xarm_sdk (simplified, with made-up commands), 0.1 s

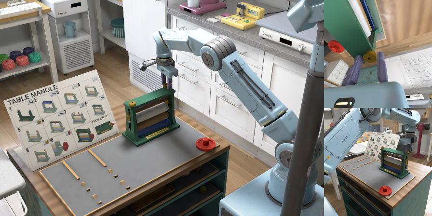R 715 24 204, 1 0 -100, 99 -12 1, 37. Base. Camera -486 949 1005, 68 -51 -52, -61 -79 -2
arm.set_servo_cartesian([715.4, 23.9, 203.6, 179.7, -0.1, 82.9])
arm.set_gripper_position(433)
base.move(0.0, 0.0, 0.0)

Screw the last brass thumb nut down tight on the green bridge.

arm.set_servo_cartesian([714.8, 33.2, 203.6, 180.1, 0.2, 110.9])
base.move(0.0, -0.1, 0.0)
